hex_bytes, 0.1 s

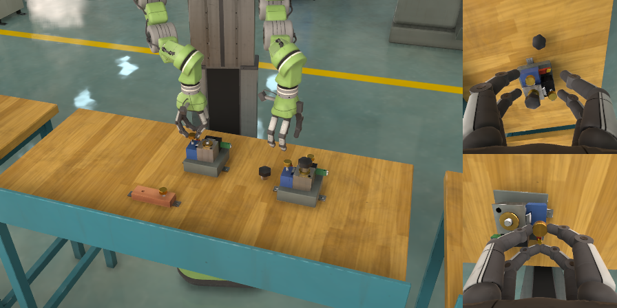R -139 874 1385, 0 100 0, -97 0 23, 18, tips 18 -16 147, 18 17 147, -18 5 143, -18 -5 142. L 146 818 1249, 0 100 0, 54 0 84, 64, tips 19 40 147, 18 -40 147, -18 -40 147, -18 40 147. Base. Camera 991, -1 57 82, 100 2 0

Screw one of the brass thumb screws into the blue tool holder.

8047D28007FC802AC4F9B8008008008008008008008008008008008008008008008008008007DE800800800800800800800800800800800800800800800
